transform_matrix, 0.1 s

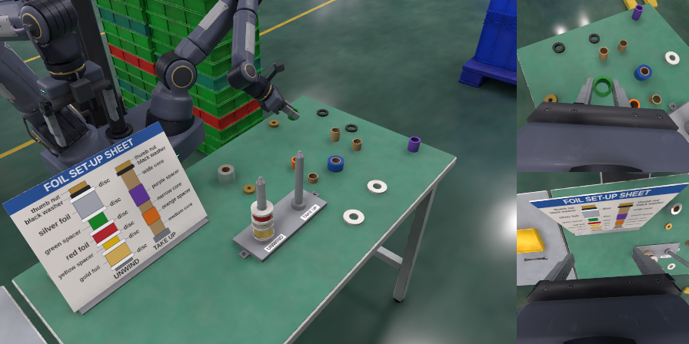R 372 -245 1215, 0 0 -100, 0 100 0, 110. L 384 399 942, 38 60 -70, 85 -53 0, 34. Base. Camera 1154 -540 1699, -55 54 -64, 73 68 -4
right matrix: -1.000 0.002 -0.001 0.372 0.002 1.000 0.000 -0.245 0.001 0.000 -1.000 1.215; gripper: 0.110
left matrix: 0.372 0.849 0.376 0.384 0.597 -0.529 0.603 0.399 0.710 0.000 -0.704 0.942; gripper: 0.034
base: 0.000 0.000 0.000

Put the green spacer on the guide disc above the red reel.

right matrix: -1.000 0.002 0.000 0.372 0.002 1.000 0.001 -0.245 0.000 0.001 -1.000 1.215
left matrix: 0.424 0.799 0.426 0.411 0.563 -0.601 0.568 0.353 0.710 -0.001 -0.704 0.961; gripper: 0.026
